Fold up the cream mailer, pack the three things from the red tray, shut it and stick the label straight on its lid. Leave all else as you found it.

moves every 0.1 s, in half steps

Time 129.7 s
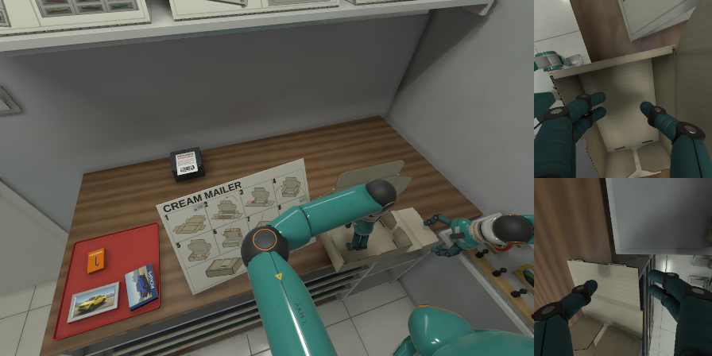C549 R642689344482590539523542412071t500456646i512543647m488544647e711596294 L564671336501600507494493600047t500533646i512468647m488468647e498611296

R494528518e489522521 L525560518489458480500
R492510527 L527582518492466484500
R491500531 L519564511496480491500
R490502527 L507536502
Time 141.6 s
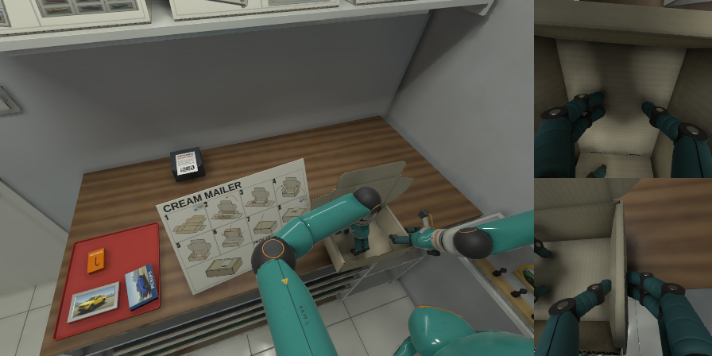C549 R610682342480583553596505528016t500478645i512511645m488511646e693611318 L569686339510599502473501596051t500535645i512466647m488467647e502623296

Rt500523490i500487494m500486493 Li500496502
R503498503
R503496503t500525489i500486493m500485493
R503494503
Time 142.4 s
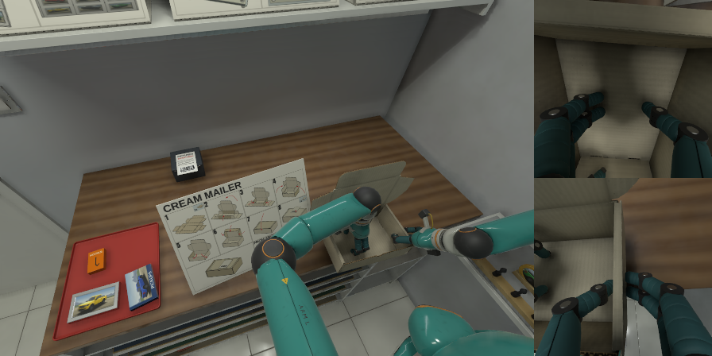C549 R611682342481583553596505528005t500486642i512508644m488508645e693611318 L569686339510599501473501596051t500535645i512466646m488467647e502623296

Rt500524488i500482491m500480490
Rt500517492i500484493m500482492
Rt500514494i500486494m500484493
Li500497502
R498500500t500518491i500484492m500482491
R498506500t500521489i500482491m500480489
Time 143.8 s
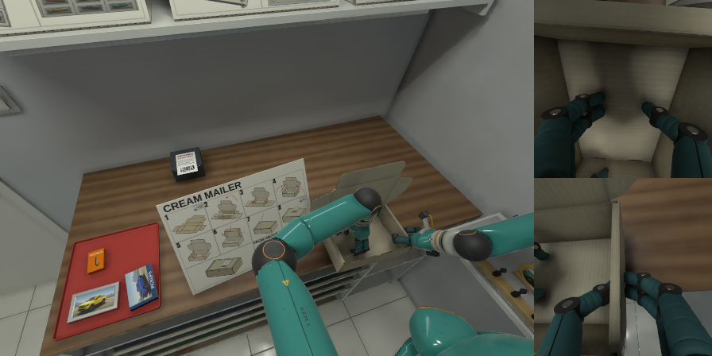C549 R610683342479581555596505528003t500487642i512507644m488507644e693613317 L569686339510599502473501596050t500535645i512468646m488467647e502623296

R500536500493500498500 Li500495503
hold
Lt500499501
Li500494504
hold
Li500493503 E506500
E525500
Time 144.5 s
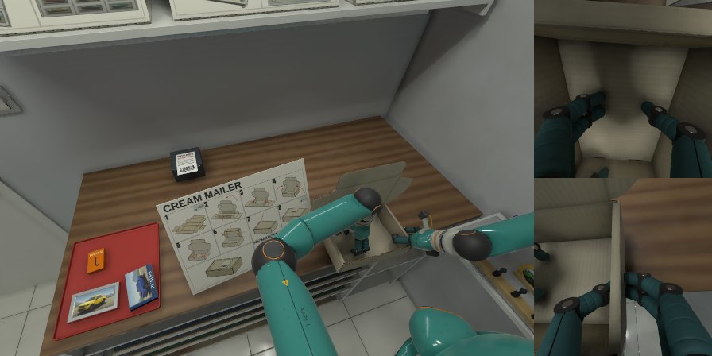C549 R610683342479581555596505529003t500487642i512507643m488507643e693613318 L569686339510599502473501596049t500534646i512468647m488467647e502623296

E554500
Li500492503 E587500
R500534498 Lt500500499 E616500
E638500
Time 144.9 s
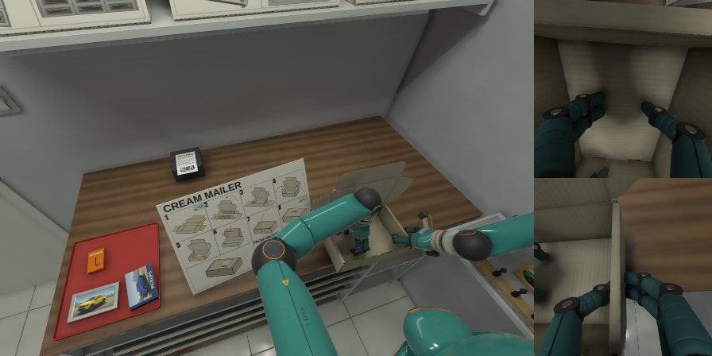C549 R610683342480581555596505529003t500487642i512507643m488507643e693613318 L569686339510599502473501596049t500534646i512468647m488467647e502623296

E649500
Li500492503 E649500
Li500491503 E637500
E614500
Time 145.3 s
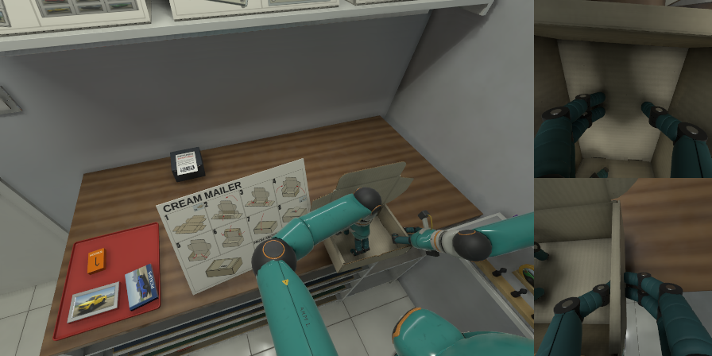C549 R610683342480581555596505529003t500487642i512507643m488507643e693613318 L569686339510599502473501596049t500534645i512468647m488467647e502623296

E583500
Li500491502 E548500
hold
hold
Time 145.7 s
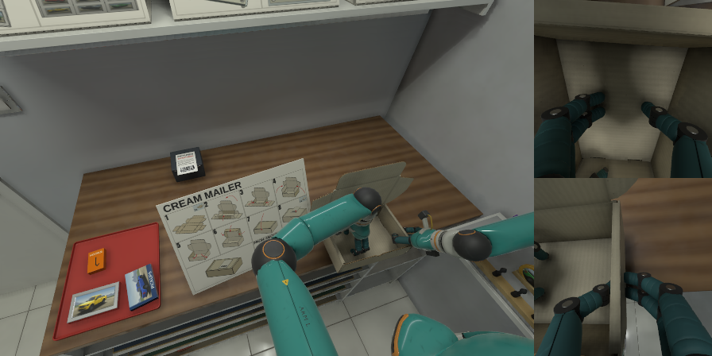C549 R610683342480581555596505529003t500487642i512507643m488507643e693613318 L569686339510599502473501596050t500534645i512467646m488467647e502623296

hold
Li500491503
hold
hold
R500526500 L494492499
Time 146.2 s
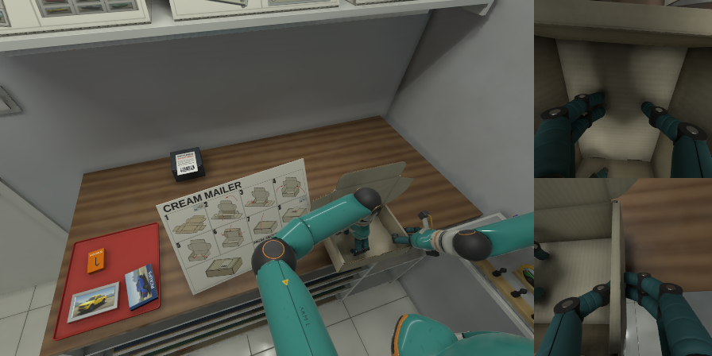C549 R610683342480581555596505529003t500487642i512507643m488507643e693613318 L569686339510599502473501596050t500534645i512467647m488467647e502623296

R500516500 L493462497
R500508500494502499500 L497436499i500498500
R500502500 L496428498i500506498
R500502500 L497432495i500507498
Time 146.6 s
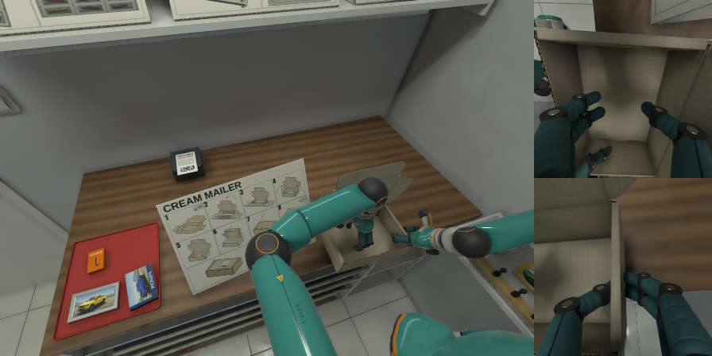C549 R610682343480582553596505528003t500487642i512507644m488507644e693612318 L568672338510599504473499596052t500534645i512463648m488467647e500617296

Rt500522489i500483492m500481491 L493434493
R501504509t500517492i500487494m500485494 L475440480i500503499
R500504519500498500500t500516493i500488495m500486494 L448448467t500502501i500499500m500497500
R499504524500496500500t500518491i500487494m500485493 L417468453498500501500i500499500
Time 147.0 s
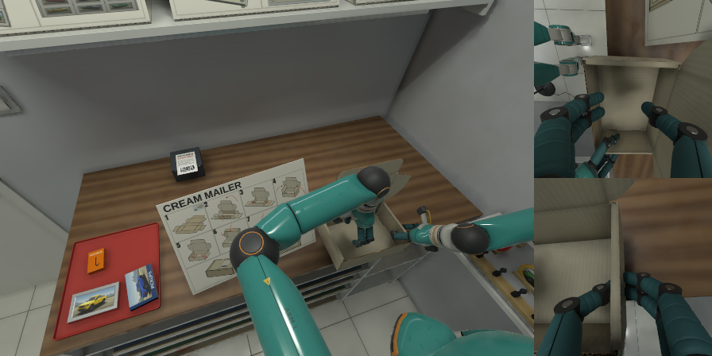C549 R610682346480582553596505529004t500486643i512507644m488507645e693611318 L560659333510599504473499596052t500535646i512466647m488466647e493609294

R501504523t500521489i500485492m500483491 L393486445497500502500t500504500i500497500m500496500
R501502523498496501500t500524487i500483491m500480490 L380498447497500502500e401490431
R500502522500496500500t500525486i500482490m500479489 L378500450497500502500t500504500i500497500m500497500
R500504514500498500500t500526486i500481490 L377502453497500502500i500497500m500497500
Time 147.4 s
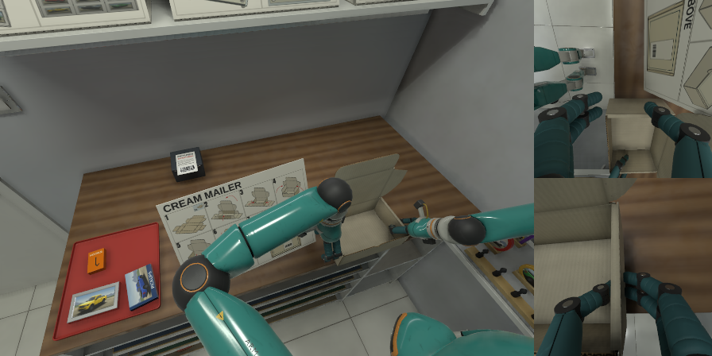C549 R610682350479582552595505531003t500486643i512507644m488507644e693610317 L534657321508600503473499596059t500539646i512463647m488463647e471606279

Re497494502 L377502453498500504500t500504500i500496500m500496500
L377502453498498504500
L377500453t500503500i500496500m500496500
L376504456497500502500t500502500
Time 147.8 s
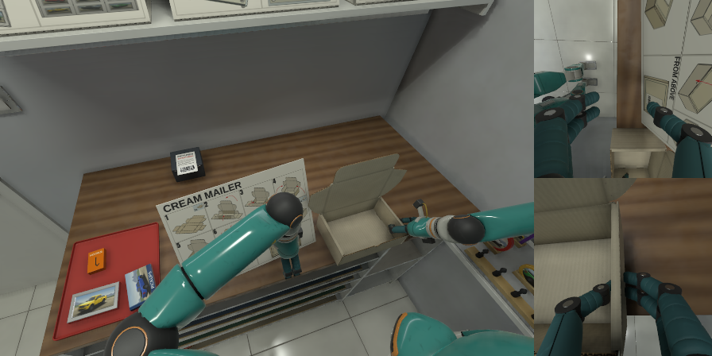C549 R610682351478582552595505531003t500487643i512507644m488507645e693609318 L507657311506600503472499596066t500542646i512459647m488459647e455603257

L375504457498500504500t500503500i500496500m500496500
R500502500 L376506459t500503500
L376506459498500504500t500504500i500496500m500496500
L375506457498500504500
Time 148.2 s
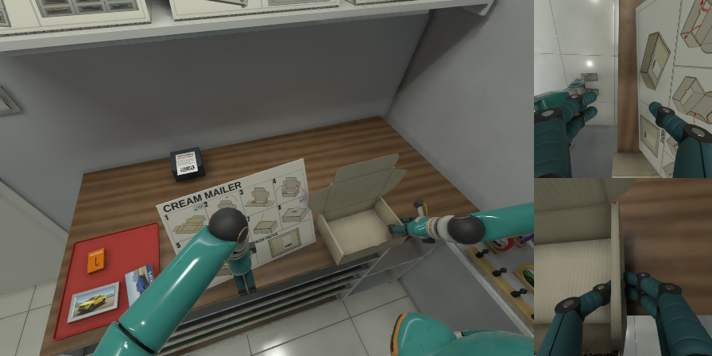C549 R610682351478582552595505531003t500487643i512507644m488507645e693609318 L480657301504600501472500596073t500546646i512455647m488455647e448598235

L375506457498498504500t500504500i500496500m500497500e495468422
L376506459e500466431
L377508460499500503500t500503500i500497500m500497500
L385514465499500506500
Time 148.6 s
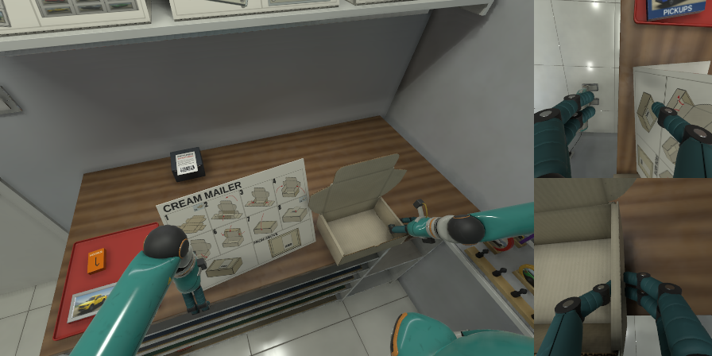C549 R610682351478582552595505531003t500487643i512507644m488507645e693609318 L453658292503600501471500596080t500549646i512452647m488453647e448592219

L394526473t500503500i500497500m500496500
L403534479
L408538483499500503500t500503500i500497500m500497500
L409540485
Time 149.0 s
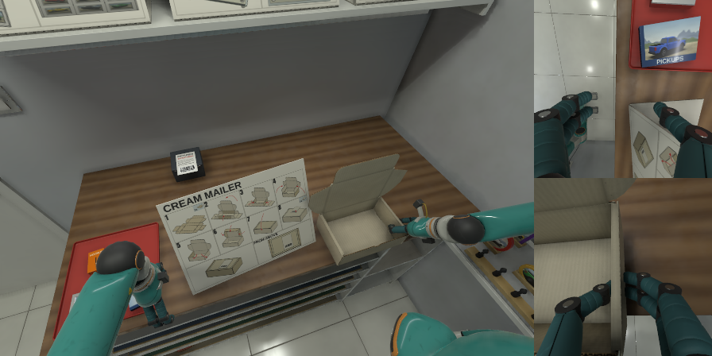C549 R610682351479583552595505531003t500487643i512507644m488507645e693609318 L432665288501600500471500596086t500552646i512449647m488449647e448593217

L416538485499498503500
L449524490
L483510496499500503500
hold
